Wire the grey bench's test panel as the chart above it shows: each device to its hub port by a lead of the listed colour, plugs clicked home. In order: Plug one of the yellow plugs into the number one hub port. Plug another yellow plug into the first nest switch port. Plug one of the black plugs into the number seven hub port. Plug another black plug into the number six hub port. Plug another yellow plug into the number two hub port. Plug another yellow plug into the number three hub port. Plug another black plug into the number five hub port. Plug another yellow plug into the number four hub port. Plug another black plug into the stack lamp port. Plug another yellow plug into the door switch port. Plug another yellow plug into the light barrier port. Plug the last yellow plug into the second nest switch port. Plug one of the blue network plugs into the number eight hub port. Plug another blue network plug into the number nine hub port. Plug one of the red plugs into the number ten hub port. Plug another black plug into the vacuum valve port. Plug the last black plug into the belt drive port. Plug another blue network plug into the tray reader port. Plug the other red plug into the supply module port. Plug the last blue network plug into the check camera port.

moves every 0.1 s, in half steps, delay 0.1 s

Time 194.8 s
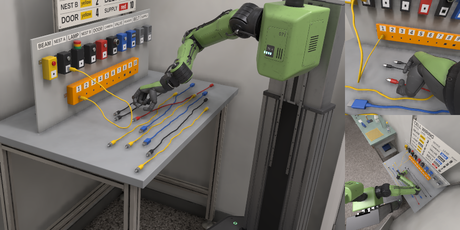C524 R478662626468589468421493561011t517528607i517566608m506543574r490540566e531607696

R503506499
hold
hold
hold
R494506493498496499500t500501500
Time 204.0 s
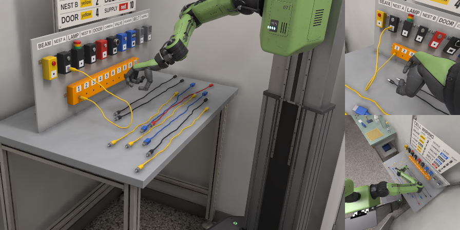C524 R473634623474594476407482533011t518529606i518565608m507544575r490540566e527574696

R500452500e500454500
R500460500e506464500
R500472500e511478500
R498486499e507490498
hold
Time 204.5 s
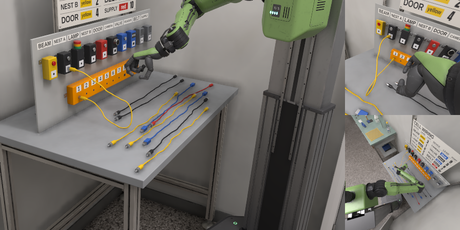C524 R473626623475594476407483533011t518529606i518565608m507544575r490540566e529566695

hold
R495512502
R488526508497500497500
R481544516495502496500
R473560522491502495500
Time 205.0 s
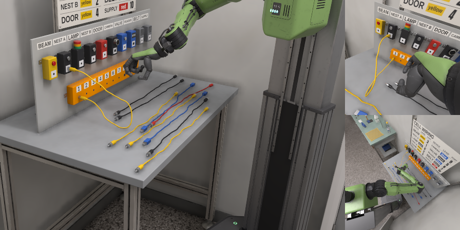C524 R471629624476594475407485534011t518528606i518565608m507544575r490540566e530569695

R464580527488502493500
R460590534486504493500
R460594539483504494500
R463588537482504496500
R469574533484504498500
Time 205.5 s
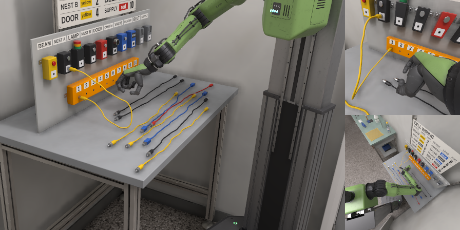C524 R463651632480591465407495537011t518528606i518565608m507544575r490540566e539581692

R473558526485504499500
R480540518491504501500
R488526510494504500500
R493512506
hold
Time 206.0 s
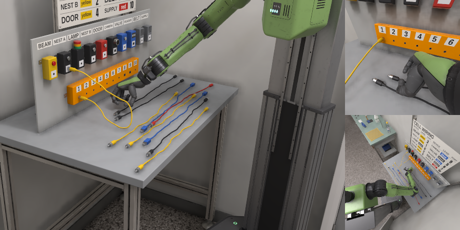C524 R458663637480588456409499541011t518528606i518565608m507544575r490540566e541587689

hold
hold
hold
R495506492t500501500
R491514484499500502500t500503499i500497499m500500499r500500499
R489524477t500502500i500498500r500501500
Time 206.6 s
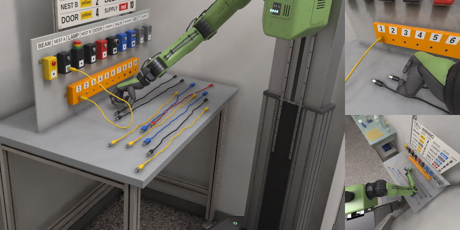C524 R457665636479588456409499541010t518529606i518565608m507544574r490540566e542589686

R490528475t500504499i500496499r500500499
R492528482t500499500i500500501m499500500r500500501
R496522492498502499500t500499500
Ri500501500
R500506500500500500500t500499501
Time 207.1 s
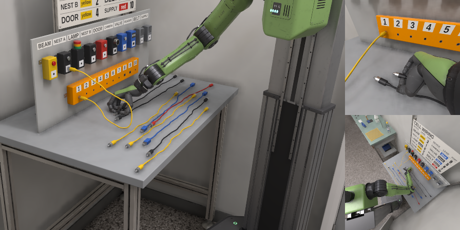C524 R455670632479587455409499541008t518531605i518563608m506544574r490540567e543595680

Rt499503501i500495500r500500499
hold
Rt499504501
R497506501i501495500
Rt500501499i501497499
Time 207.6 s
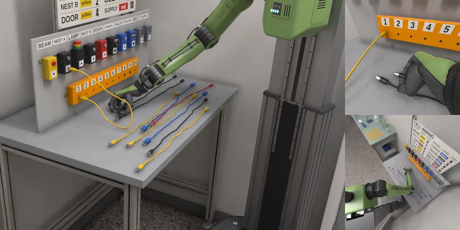C524 R456670632479587455409499541003t518533606i518559608m506544574r490540566e543595680

Rt501509495i502490494m500500498r500500498
Rt501517491i503484490m501500497r500500497
Rt501519490i503483489r500500497
Rm500500497r500500497
Rt502518490m500500497r500500497
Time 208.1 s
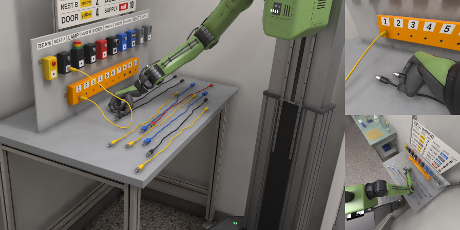C524 R455670632479587455409499541001t518535605i519557607m507544570r490540562e543595680

Rm500500497
Ri503483489m500500497r500501497
hold
R497496501m500500497r500501497
R499482502
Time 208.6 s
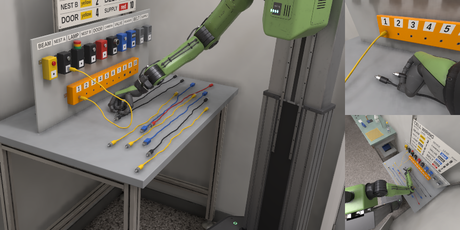C524 R455669632479587456409499541001t518535605i519558607m506544565r490541558e543595680

R499462502502500501500t501517491i503484490m500500497r500501498
R499442502506502502500t501512494i502487493m500501498r500501498
R499426504509506503500t500508496i501491496m500501498
R499418508516510504500t501508496m500501499r500501499
R501416515518518502500t501510495i500489494
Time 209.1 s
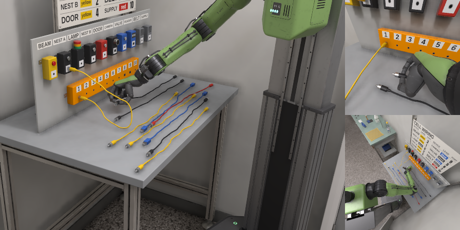C524 R455655634476590463411495544002t517535606i518557608m506545563r490543555e538585688

R502420522518526504500t502512494i503488493
R506428530515534506500t502514493i503486492
R510438538513542505500t502516491i503485490
R512450543511550506500t502518489i501483489
R514464548506554507500t503519489
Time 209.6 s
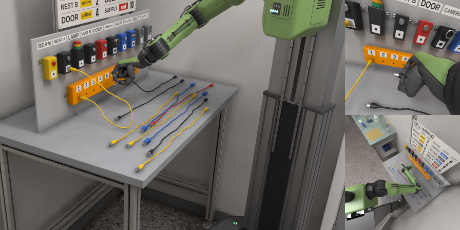C524 R456637642464592484429484569002t517535606i519557608m506545562r490543555e532576691

R517478553502558507500i503483489
R519492554500558506500
R519502554500558506500
R518510556500558506500
R518518556500558504500
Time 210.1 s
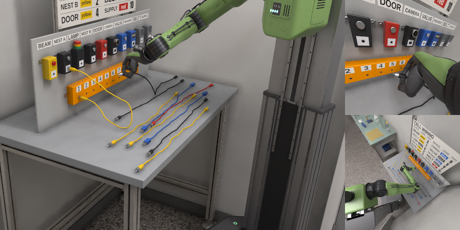C524 R461636658456589507478482596001t517535606i519557608m506545562r490543555e533582687

R519528554500558504500t502515492i503486492
R516534555502558505500t502510495i502490495m500501499r500501500
R515538557503558503500t502508496i502491496
R510540555506556502500
R504542553506550502500m500499501
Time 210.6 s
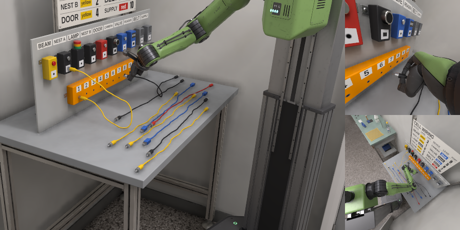C524 R465644672461588528523480595002t517534606i519557608m506546562r490544555e533591678

R495536547505542504500t501510495i501491495r500499500
R488526538503530503500t501512493i501489493
R480514527501518503500t502514492i502487492
R474504518500506500500t502516491i503486491
R479498509t501511494i502489494
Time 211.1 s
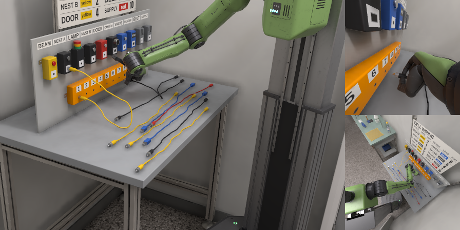C524 R460650681468587538545479587002t517534606i518557608m506545563r490543555e528593670

R490498505t501509496i502492496
hold
hold
hold
hold
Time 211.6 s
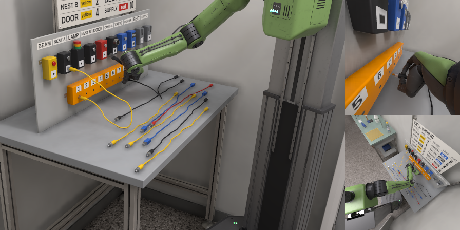C524 R460650682468587538545479587002t517534606i520557608m506545563r490543555e527593670

hold
hold
hold
hold
R500500500499502504500
R498500499500506506500
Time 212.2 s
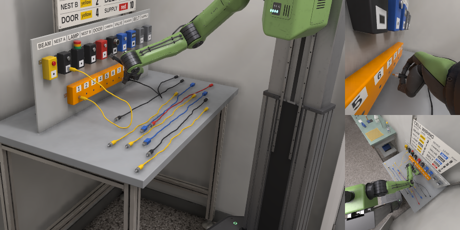C524 R460650682468587538545479587002t517534606i520557608m506545563r490543555e527593670

R496500500500508506500
R493498502500508506500
R492500504
R492500504
R492498504500500500500
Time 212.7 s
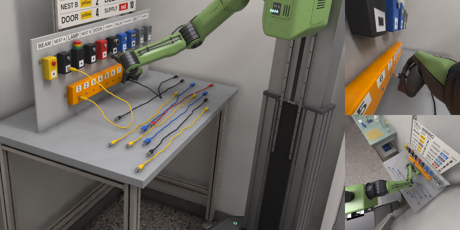C524 R458650682465585539550482584002t517534606i520557608m506545563r490543555e526593669

R492498504
R493500502
R493500502
R494500500500500500500
R496500500t501511494i501490494r500500501
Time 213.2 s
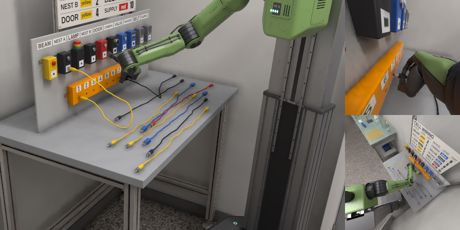C524 R457650683466586539551482584002t517534606i520557608m506545563r490543555e525592668

Rt502513493i501488493
Rt502515492i502486491
Rt503516491i503485490
Rt503518489i504483489
R496500500i504482488
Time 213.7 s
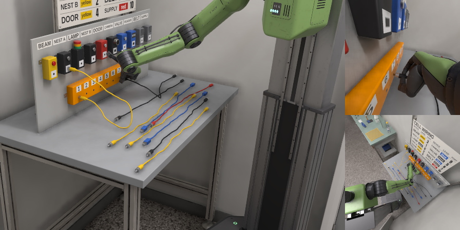C524 R457650683466586539551482584001t516535606i518557608m506545563r490543556e525592668

R492500504499500502500t503519489
R490500505
R488500504
R485500505
R485500505
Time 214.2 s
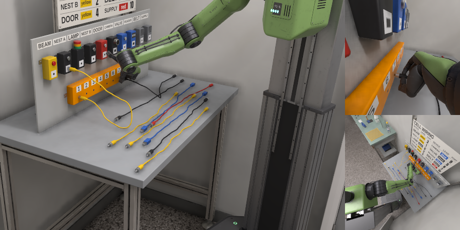C524 R456650684465585538551483584001t515535606i518557608m506545563r490543556e524592667

R485500507
R482500508498498499500
R481500506
hold
R491500501
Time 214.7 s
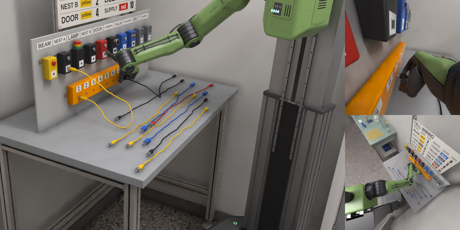C524 R454650684465586538550483585001t514535606i518557608m506545563r490543556e523592667

R497500501500500500500
R498500499
R498500499
R498500499500500500500
hold
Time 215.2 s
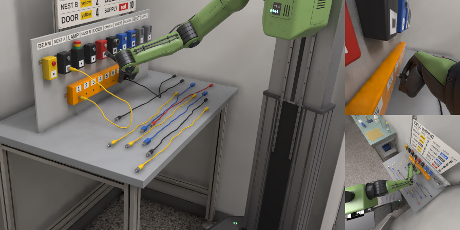C524 R455650684465586538551483585001t515535606i518557608m506545563r490543556e524592667

hold
Rt503510495i502490495
Rt499500500i500499500
Rt500498500i500501500
Rt500497501i500503500
Rt500496500i499503499
hold
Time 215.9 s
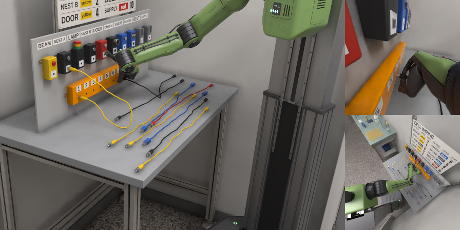C524 R454650684465586538550483585006t515532607i518560608m506545563r490543556e524592667

Rt500500499i500501500
Rt501501499i500502500m500499503r500499502
R506494496t502501500i500501500m500499507r500498506
R510486491503500499500m500498507r500497507
R516476487505500498500t502500501m500499507r500498506
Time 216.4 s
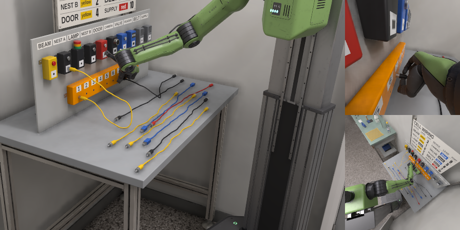C524 R455649683465586539550482585007t516531606i518562608m506543569r490541561e524592668

R522466480507498498500m500500505r500499504
R524462470505488498500r500500503
R516462461501472496500
R509468452498458493500t500497500i499503500
R504478442495450492500m500500501
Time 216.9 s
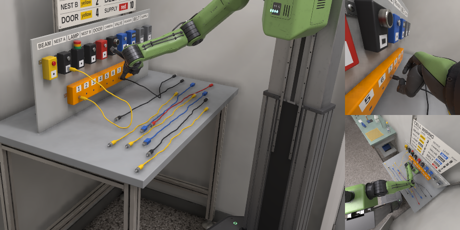C524 R459640673461586532530479593009t517530607i518564608m506543573r490540566e528590675

R500490436491448490500
R499504434489446490500i500501500
R498516435489446490500
R498526437488446491500
R498532437488446491500
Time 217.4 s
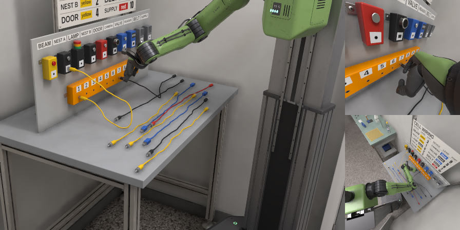C524 R459642658459591507487486598011t517528607i518566608m506543574r490540566e533589681

R498536437488446491500
R499538438490446492500
R499540438489444494500
R499542438489444496500
R501546439488446498500
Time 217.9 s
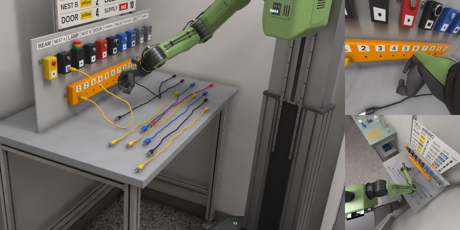C524 R458651641469593480441497581011t517528607i518566608m506543574r490540566e538590683

R503546441487450500500
R505542446486454503500
R507536453488462504500
R507530464490470505500
R504522472490478503500
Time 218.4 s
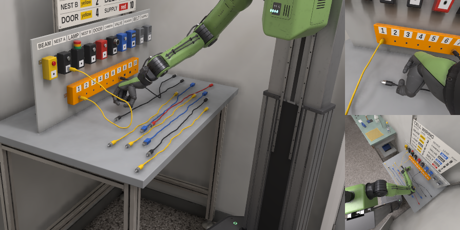C524 R459661627478589461415503553011t517528607i518566608m506543574r490540566e543594681

R502516482492486504500
R502510488495492502500
hold
hold
hold
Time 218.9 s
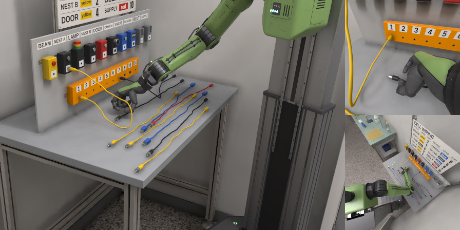C524 R460664624480587456412503547011t517528607i518566608m506543574r490540566e544595680

R496504494502498501500t500502499i500498499
R492512486502494501500t501506498i501495498m500500498r500500498
R489522477t500502499i500498499m500501500r500501500
R489530477500496500500t501505498i501495498m500500498r500501498
R491528484498498499500t500499500i500499500m500500501r500500501
R496522492t500503499i500496499m500500498r500500499
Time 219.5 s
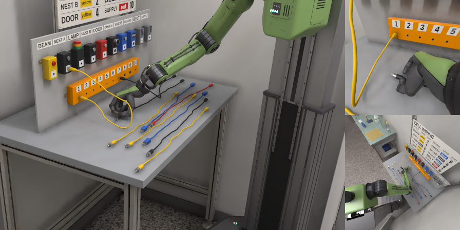C524 R458669620481588456410503543004t518533605i518561606m507543573r490541565e544600673

Rt499497502i499503502m500500502r500499502
R500504500r500500501
Rt500501500i500500501
Rt501510496i501492497m500500498r500500498
Rt502516492i503486493m500500497r500500497
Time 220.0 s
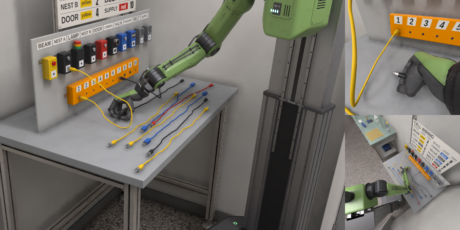C524 R457670619481587455410503543003t518534605i518560606m507543574r490540566e544601672

Rt502517491i503485492m500500497
Rt502516492i502485493m500500497r500500497
Rt502516492i501485492m500500497r500500497
Rm500500497
Rt502516491i502484491m500500497r500500497
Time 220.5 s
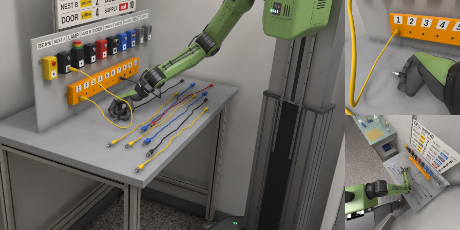C524 R457670619481587455410503543000t518536605i519559606m507543569r490540561e544601672

hold
R501502503m500500497r500501497
R502490501
R502476501502500501500
R499454502503502503500t502514492i502486492m500501498r500501498
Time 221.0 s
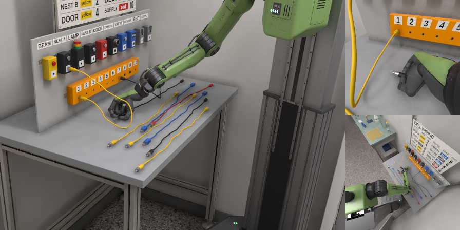C524 R457669620481588455410503543000t517536605i519559607m507543565r490541557e544600674

R498436506505504504500t502510494i502490494m500501498
R495420513508510503500t501506497i500493497m500501498
R490412520511518504500t501507496i499492496m500501499r500501499
R490414528512528502500t502509495i500491495
R491418535512536502500t502512494i502489494r500501500
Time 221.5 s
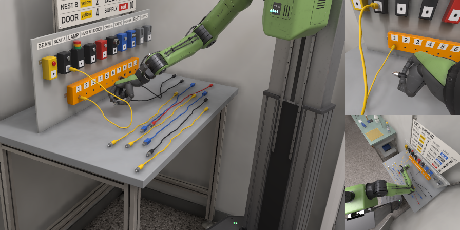C524 R455648624473590465416496554001t517535606i519559607m507545562r490543555e538591682

R497430544508544503500t502513493i502488493
R499444549506552502500t502515491i502486491
R504462553504556501500t503517490i503485490
R505478551502556501500
R507492551500554500500t503518490i502483490
